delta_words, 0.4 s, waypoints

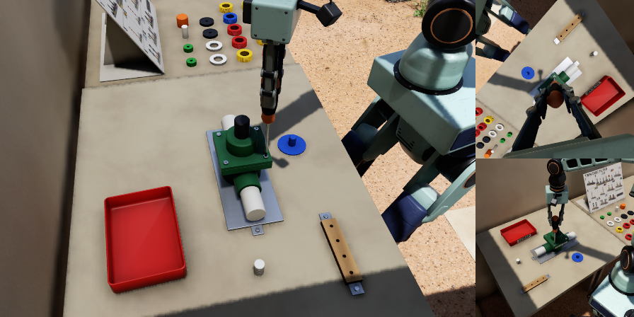R 63 447 574, 1 100 0, -29 0 -96, 32. Base. Camera 717, 0 74 67, 100 -1 0

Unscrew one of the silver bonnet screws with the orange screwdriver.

R up 4 cw 1 close 8 B500500500
